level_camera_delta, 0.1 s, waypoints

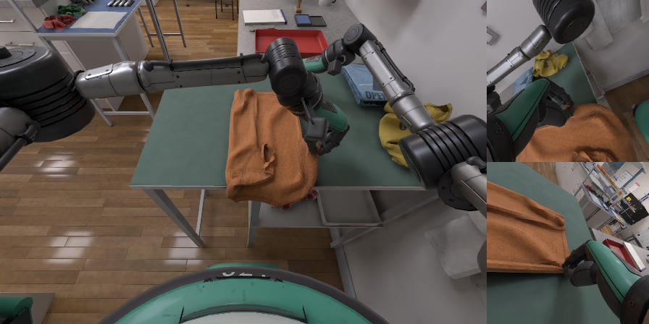R 175 417 555, -5 100 3, -85 -6 53, 0, tips 15 49 120, 20 57 126, 4 56 125, -13 52 122, -28 54 109. L 164 351 269, 0 100 0, -99 0 -16, 0, tips 16 -43 122, 21 -58 125, 4 -55 124, -13 -52 122, -27 -54 109. Base. Head 0 52. Camera 1341, 0 83 56, 100 0 0

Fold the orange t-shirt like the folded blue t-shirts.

R477487501499500499500t503514493i500486495m501494497r500500500l500500500 L460495501499508500500t501489495i500511496m500502499r500500500l500499500 B500500500 E500499
